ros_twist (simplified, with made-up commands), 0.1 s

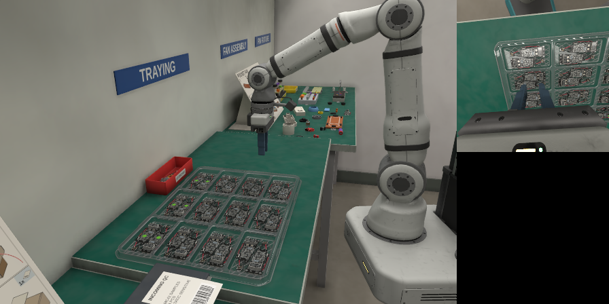R 417 -162 1024, -1 0 -100, 29 96 -1, 25. Base. Camera 490 873 1410, 3 -93 -35, -100 -2 -3

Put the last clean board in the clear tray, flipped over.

twist: {linear: {x: 0.189, y: 0.171, z: -0.003}, angular: {x: 0.00, y: 0.00, z: 0.00}}
gripper: {position: 0.025}
cmd_vel: {linear: {x: 0.000, y: 0.000}, angular: {z: 0.00}}
